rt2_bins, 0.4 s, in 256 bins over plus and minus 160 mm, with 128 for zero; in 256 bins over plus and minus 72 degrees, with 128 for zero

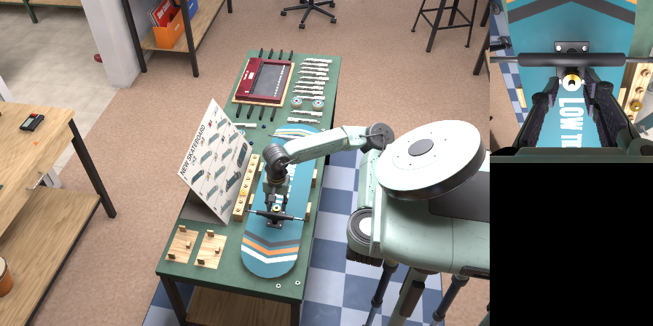R 535 -145 122, 1 0 -100, 100 -1 1, 37. Base. Camera 336 786 1346, 21 -66 -72, -97 -24 -7

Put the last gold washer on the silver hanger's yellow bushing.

0 131 124 141 128 128 128 177 128 128 128
